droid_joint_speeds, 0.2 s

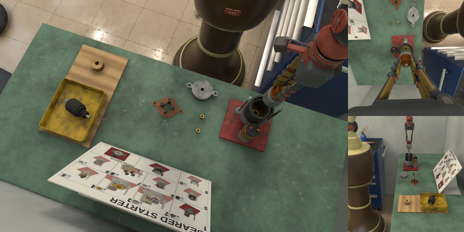R joints -16 13 29 94 0 44 -69, 564 153 1144, 0 -1 -100, -100 9 0, 27. Torso joints 405. Base. Camera 871 -75 1741, -27 -5 -96, -23 97 1

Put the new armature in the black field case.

[-0.01, 0.11, 0.08, -0.02, 0.00, -0.17, 0.01, 1.00, 0.000, 0.000, 0.000, 0.00]
